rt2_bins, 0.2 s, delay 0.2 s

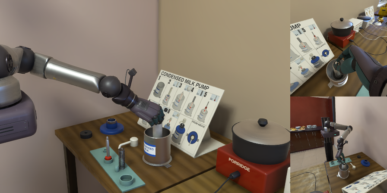R 613 1 176, 56 26 -79, 42 -91 0, 3, tips 15 34 124, 16 59 125, 7 45 62, -10 42 56, -22 42 51. Base. Camera -54 -857 644, 55 77 -33, 81 -58 0

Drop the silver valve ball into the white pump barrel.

0 128 128 128 128 128 128 231 128 123 129 128 133 129 128 128 128 128 128 128 128 128 128 128 128 128
